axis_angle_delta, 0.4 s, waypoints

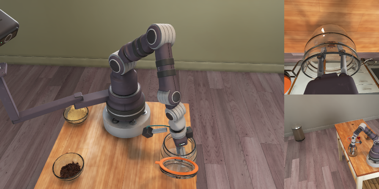R 233 97 33, 2 17 -99, -99 15 0, 34. Camera 637 -172 647, -73 27 -62, 35 94 -2

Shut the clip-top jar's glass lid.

position: 0.9 -2.5 12.3; rotation: -0.37 -0.40 0.84 22.6
